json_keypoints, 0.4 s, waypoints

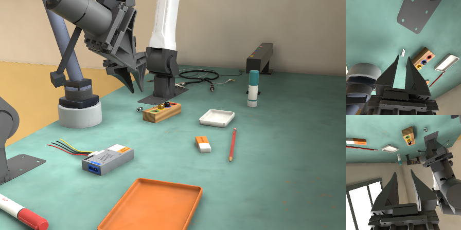R 150 -21 159, 26 82 -52, -95 32 4, 36. L 67 144 59, 18 1 -98, 94 30 18, 22. Camera 612 -673 313, -45 84 -32, 88 47 0
{"right": {"points": [118.9, -118.8, 220.9, 176.1, -29.6, 158.1, 123.2, -11.7, 160.1]}, "left": {"points": [45.5, 142.1, 176.6, 87.1, 150.1, 62.3, 47.3, 137.5, 54.8]}}

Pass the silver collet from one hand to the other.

{"right": {"points": [119.0, -118.9, 220.8, 176.1, -29.6, 158.0, 123.2, -11.8, 160.0]}, "left": {"points": [54.3, 140.4, 132.3, 96.7, 149.8, 18.4, 56.5, 139.0, 10.5]}}
